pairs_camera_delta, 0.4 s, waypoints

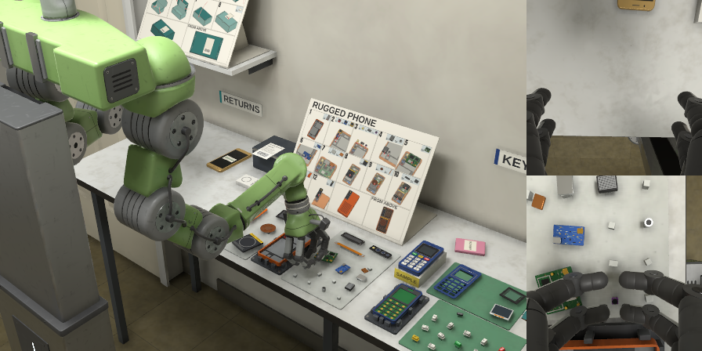R 120 219 1699, 22 91 34, -67 39 -63, 9, tips 18 -13 130, 18 12 130, -18 13 130, -18 -13 130. L -287 -121 2035, 3 86 50, 75 31 -59, 126, tips 18 74 147, 18 -74 147, -18 -74 147, -18 74 147. Base. Camera 1077, -3 -86 -50

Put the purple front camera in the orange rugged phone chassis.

R: position x=+0 y=+12 z=+8 rotation rx=-0.3 ry=+0.1 rz=+0.1 thumb thumb_x=+0 thumb_y=+1 thumb_z=+0 index index_x=+0 index_y=-1 index_z=+0 middle middle_x=+0 middle_y=-1 middle_z=+0 ring ring_x=+0 ring_y=+1 ring_z=+0 | L: position x=+0 y=+0 z=+0 | base forward=+0 left=+0 turn_left=+0.0
